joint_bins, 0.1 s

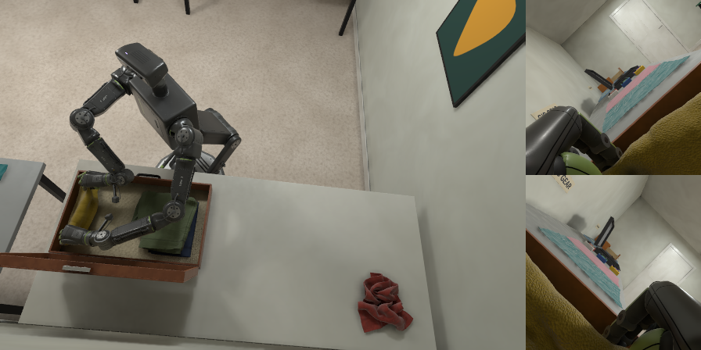R joints 92 -14 -120 83 47 -116 131, 504 14 66, 41 -42 -81, 68 -46 57, 8, tips 11 28 124, 22 50 125, 3 52 128, -13 49 122, -28 88 110. L joints 60 40 -62 64 128 -35 -72, 665 169 69, 40 -42 -81, -46 67 -58, 6, tips 25 -31 123, 22 -54 127, 6 -50 127, -12 -47 122, -28 -49 109. Torso joints 352. Base. Camera 390 914 1516, -36 -27 -90, -75 66 10

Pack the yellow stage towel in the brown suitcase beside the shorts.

128 128 128 128 128 128 128 0 128 128 128 128 128 128 128 128 128 128 128 128 128 128 128 128 128 128 128 128 128 128 0 128 128 128 128 128 128 128 128 128 128 128 128 128 128 128 128 128 128 128
